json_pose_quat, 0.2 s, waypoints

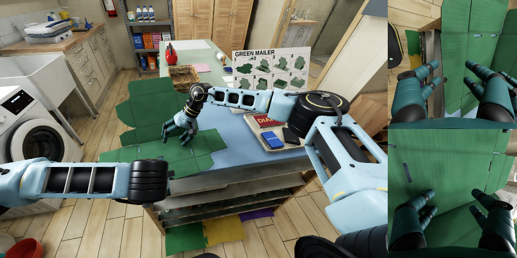R 535 -46 917, -2 51 -86, -2 86 51, 66, tips 19 -40 131, 19 42 131, -19 43 131, -19 -39 131. L 382 31 917, 50 3 -86, 86 3 50, 46, tips 18 31 131, 19 -32 131, -19 -31 131, -19 31 131. Base. Camera 128 -21 1355, 70 -18 -69, -25 -97 0
{"right": {"position": [0.535, -0.046, 0.917], "rotation": [0.005, 0.012, -0.965, -0.262], "gripper": 0.066, "thumb": [0.019, -0.040, 0.131], "index": [0.019, 0.042, 0.131], "middle": [-0.019, 0.043, 0.131], "ring": [-0.019, -0.039, 0.131]}, "left": {"position": [0.382, 0.031, 0.917], "rotation": [0.179, 0.669, 0.696, 0.191], "gripper": 0.046, "thumb": [0.018, 0.031, 0.131], "index": [0.019, -0.032, 0.131], "middle": [-0.019, -0.031, 0.131], "ring": [-0.019, 0.031, 0.131]}, "base": [0.000, 0.000, 0.000]}

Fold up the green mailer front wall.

{"right": {"position": [0.534, -0.044, 0.904], "rotation": [0.008, 0.012, -0.962, -0.272], "gripper": 0.079, "thumb": [0.019, -0.053, 0.131], "index": [0.019, 0.043, 0.131], "ring": [-0.019, -0.054, 0.131]}, "left": {"position": [0.383, 0.031, 0.917], "rotation": [0.178, 0.669, 0.696, 0.191], "thumb": [0.018, 0.032, 0.131], "index": [0.019, -0.031, 0.131]}}
